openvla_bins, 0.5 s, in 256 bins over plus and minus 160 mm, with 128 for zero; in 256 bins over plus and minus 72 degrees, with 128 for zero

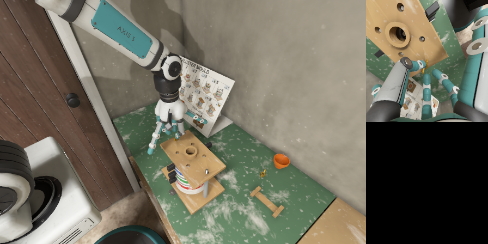R -32 38 630, 6 76 65, -58 -51 64, 23, tips 0 -19 146, 113 -37 129, 12 16 146, -12 16 146, -113 -37 129. Base. Camera 645, -6 -75 -66

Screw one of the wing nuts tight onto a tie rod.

129 130 130 127 118 120 5 128 137 124 122 130 133 123 121 125 133 120 125 133 129 132 128 128 128
